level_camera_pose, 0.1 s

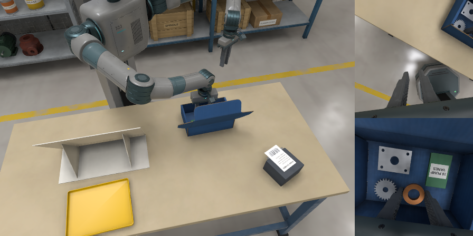R 99 1051 870, 0 100 1, -98 0 -20, 53. L 228 918 1129, -7 99 -8, -67 -11 -73, 25. Base. Camera 1068, -3 78 63, 100 4 0
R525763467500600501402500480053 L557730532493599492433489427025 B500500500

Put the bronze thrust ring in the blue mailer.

R524763467500600501402500480043
